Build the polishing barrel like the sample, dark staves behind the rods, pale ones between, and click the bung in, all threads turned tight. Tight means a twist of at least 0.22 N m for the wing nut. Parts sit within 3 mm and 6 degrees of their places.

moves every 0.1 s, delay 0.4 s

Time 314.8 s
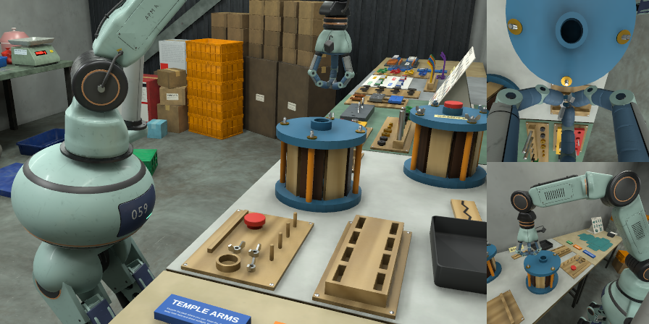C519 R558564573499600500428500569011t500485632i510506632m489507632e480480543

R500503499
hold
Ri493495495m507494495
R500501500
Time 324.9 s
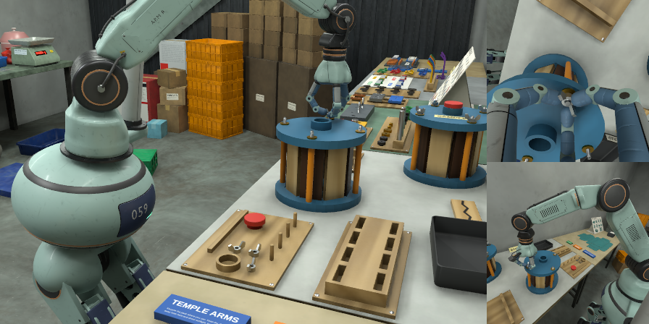C519 R559581574500600500587500451015t500483631i512506630m487507632e484484544

R500500501500557500500
R500500500500558500500t500503498m507497494
R501500500500557500500t500501499i496498498m504498496
R501500500499556500500t500497501i503502501m498502499
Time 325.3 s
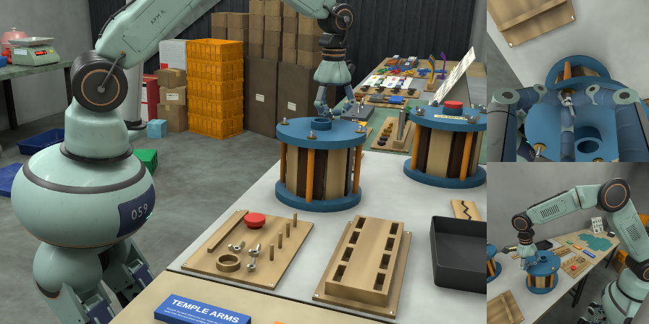C519 R558581574500600500511500401015t500483631i512507630m487507632e484484544

R501499500499538500500t500492502i509506502m492505500
R500500500500516500500t500492502i510506502m491506501
Rt500493502i508505502
Rt500497500i503502501m497502501
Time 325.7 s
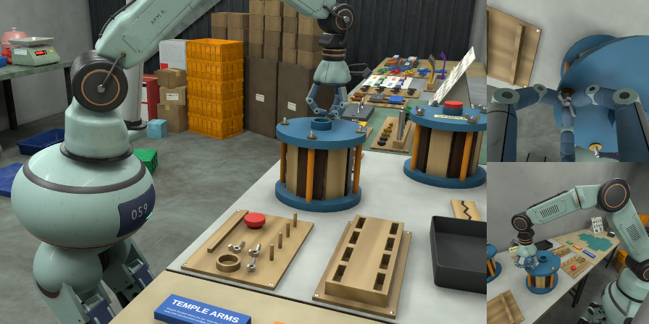C519 R558581574500600500441500420015t500483631i512506630m487507632e484484544

R500500500500498500500t500499500
R500500500500481500500t500501499
R501500500500460500500t500501500
R500500500500448500500
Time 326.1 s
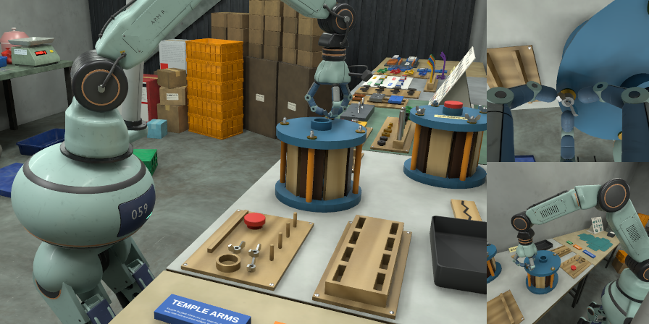C519 R558581574500600500417500444033t500475633i521512632m479512632e484484544

R500501500500445500500
R500500500500444500500
R500500500501445501500
R500500500501445501500
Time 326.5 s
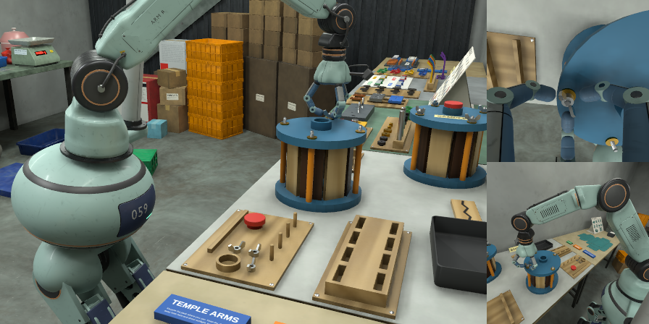C519 R558581574500600500437500423035t500474632i522513633m478512633e484484544

R500500500500445500500
R500500500500445500500
R500500500500445501500
R500500500500445501500
